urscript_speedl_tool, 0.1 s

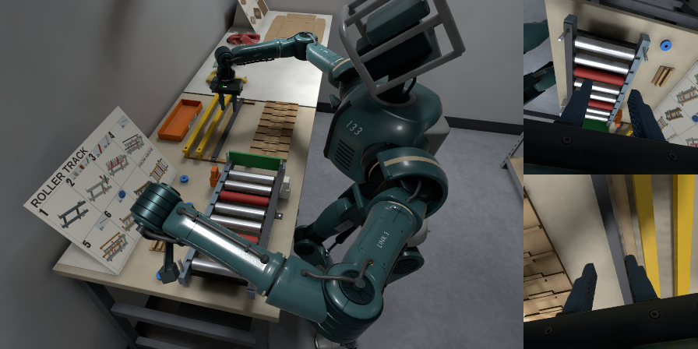R -132 733 1126, 0 100 0, -98 0 22, 37. L -141 580 389, 8 94 33, -98 1 21, 45. Base. Camera 843, 0 70 71, 100 0 0

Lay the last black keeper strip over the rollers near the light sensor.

speedl(in_tool([-0.021, 0.015, 0.095, 0.00, 0.00, 0.00]), a=5) # right
rq_move(169) # right
speedl(in_tool([0.000, 0.000, 0.000, 0.00, 0.00, 0.00]), a=5) # left
rq_move(151) # left
set_base([0.000, 0.000, 0.00])
